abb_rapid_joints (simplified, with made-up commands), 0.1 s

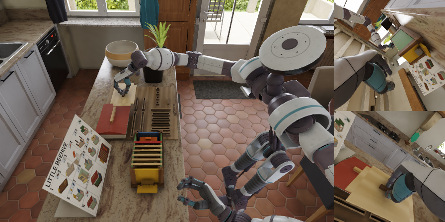R joints 86 56 -55 92 56 -77 37, 822 -405 1144, 0 0 -100, 99 -13 0, 9, tips 21 42 153, 30 71 155, 6 73 154. L joints 69 94 -85 126 -122 -42 96, 575 342 1152, 96 -13 24, 15 99 -7, 26, tips 21 -35 153, 29 -81 154, 6 -81 155. Torso joints 520. Base. Camera 712 767 1986, -12 -74 -66, -99 14 2
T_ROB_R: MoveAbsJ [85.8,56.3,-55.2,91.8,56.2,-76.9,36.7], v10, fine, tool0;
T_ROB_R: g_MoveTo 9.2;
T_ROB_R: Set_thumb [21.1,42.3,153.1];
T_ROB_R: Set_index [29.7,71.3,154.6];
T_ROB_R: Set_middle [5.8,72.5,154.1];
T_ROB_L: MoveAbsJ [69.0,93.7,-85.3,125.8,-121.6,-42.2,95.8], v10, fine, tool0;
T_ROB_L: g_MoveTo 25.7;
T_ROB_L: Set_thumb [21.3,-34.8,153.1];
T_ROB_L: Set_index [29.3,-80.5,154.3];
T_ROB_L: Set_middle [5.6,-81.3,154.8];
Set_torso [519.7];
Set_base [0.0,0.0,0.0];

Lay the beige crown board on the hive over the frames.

T_ROB_R: MoveAbsJ [86.1,54.1,-55.8,96.7,54.2,-80.7,42.5], v400, fine, tool0;
T_ROB_R: g_MoveTo 0.0;
T_ROB_R: Set_thumb [23.2,56.8,148.7];
T_ROB_R: Set_index [29.3,61.5,151.0];
T_ROB_R: Set_middle [6.0,68.5,152.3];
T_ROB_L: MoveAbsJ [69.0,93.7,-85.3,125.8,-121.6,-42.3,95.9], v30, fine, tool0;
T_ROB_L: g_MoveTo 26.0;
T_ROB_L: Set_thumb [21.4,-34.0,153.9];
T_ROB_L: Set_index [29.3,-79.8,154.2];
T_ROB_L: Set_middle [5.7,-81.2,154.8];
